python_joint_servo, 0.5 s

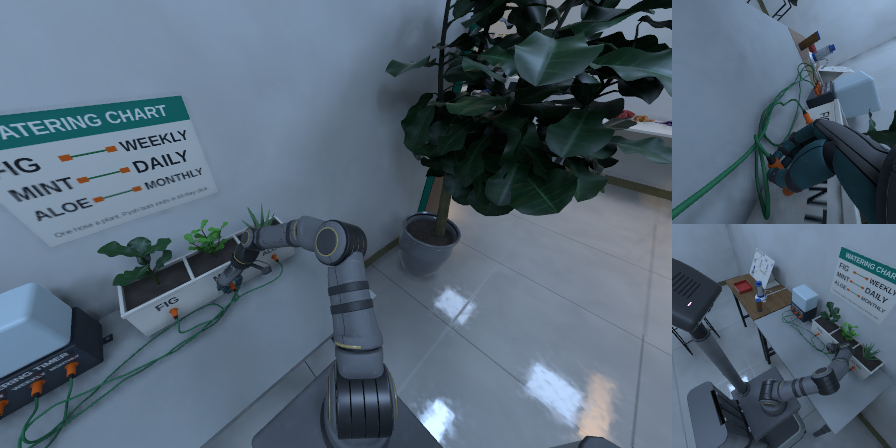R joints 39 53 50 88 1 41 -102, 561 74 55, 28 0 -96, 2 100 0, 10, tips 13 27 104, 18 49 105, 3 50 106. Torso joints 525. Base. Camera 5 103 688, 59 -50 -63, -65 -76 0
arm.servo_j([0.681, 0.919, 0.881, 1.531, 0.019, 0.711, -1.782])
arm.gripper.move(0.010)
arm.move_thumb(0.013, 0.027, 0.104)
arm.move_index(0.018, 0.049, 0.105)
arm.move_middle(0.003, 0.050, 0.106)
torso.move(0.525)
base.move(0.000, 0.000, 0.000)

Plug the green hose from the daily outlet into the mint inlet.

arm.servo_j([0.666, 0.933, 0.873, 1.500, 0.014, 0.721, -1.781])
arm.gripper.move(0.000)
arm.move_thumb(0.015, 0.051, 0.095)
arm.move_index(0.016, 0.034, 0.099)
arm.move_middle(0.004, 0.041, 0.102)
